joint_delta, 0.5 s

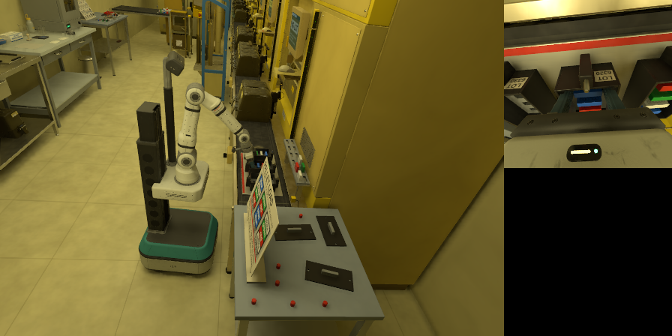R joints -9 2 135 -3 22 6, 467 64 20, 36 4 -93, -10 99 1, 57. Torso joints 304. Base. Camera 417 -1481 1048, 2 83 -56, 99 4 10

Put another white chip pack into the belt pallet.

R514448431518620469500 B500500500
